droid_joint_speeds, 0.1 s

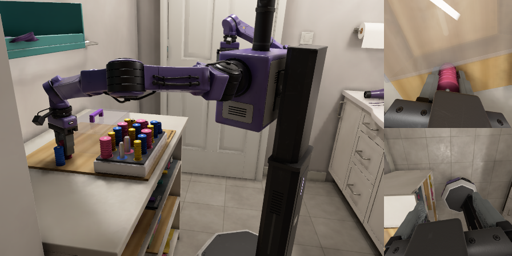R joints 157 89 53 123 46 151 -148, 353 -372 1062, 0 0 -100, -83 -55 0, 94. L joints 107 67 58 78 -54 -89 -57, 531 485 842, 0 0 -100, -100 2 0, 35. Torso joints 692. Camera -314 1008 1266, 50 -79 -34, -84 -55 4

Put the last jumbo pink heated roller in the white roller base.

[0.01, 0.01, 0.00, 0.01, -0.02, 0.02, -0.02, 0.00, 0.37, 0.45, -0.04, 0.56, -0.06, -0.35, 0.20, 0.73, 0.000]
